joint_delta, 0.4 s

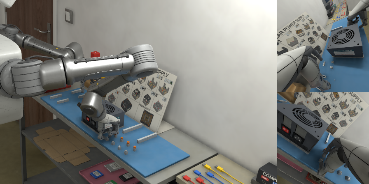R joints 92 43 -116 121 -146 65 -58, 513 -133 28, 0 0 -100, 100 -2 0, 9, tips 17 33 122, 18 68 124, 7 47 80, -11 44 71. L joints 57 60 -68 113 65 -46 17, 638 167 109, 0 0 -100, -63 78 0, 54, tips 11 -3 134, 16 -99 135, 7 -47 80, -11 -44 71. Torso joints 782. Base. Camera -435 -1270 922, 64 65 -41, 74 -67 9

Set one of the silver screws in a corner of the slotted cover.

R500500500500500500500492t501505500i501494500m500500500r500500500 L500500500500500500500499t500500500i500500500m500500500r500500500 B500500500
